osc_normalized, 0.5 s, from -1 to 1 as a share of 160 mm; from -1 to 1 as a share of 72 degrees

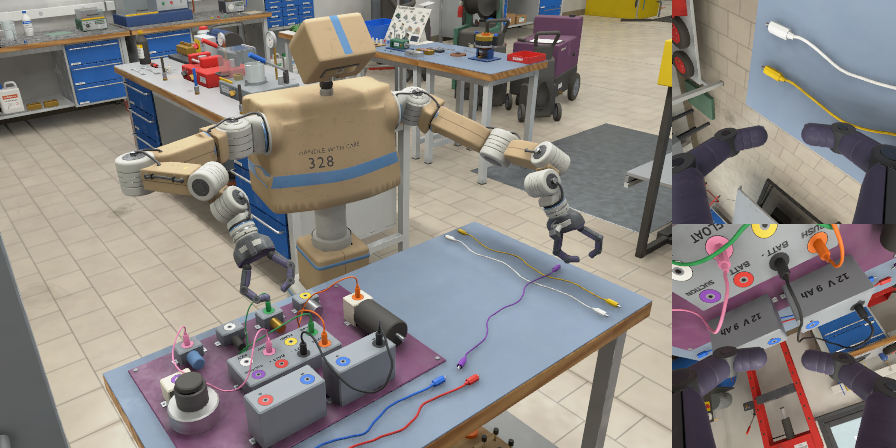R 481 -350 181, 68 16 -71, 13 93 34, 26, tips 0 -22 130, 0 21 131. L 593 452 100, 41 36 -84, -73 -42 -54, 26, tips 0 22 130, 0 -21 130. Base. Camera 1564 -694 906, -82 37 -44, 43 90 -4

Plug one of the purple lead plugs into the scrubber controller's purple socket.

[-0.059, 0.035, 0.048, 0.393, 0.172, -0.302, 0.59, 0.000, 0.000, 0.000, 0.000, 0.000, 0.000, -0.230, 0.156, -0.040, 0.053, 0.222, -0.006, 0.59, 0.000, 0.000, 0.000, 0.000, 0.000, 0.000, 0.000, 0.000, 0.000]
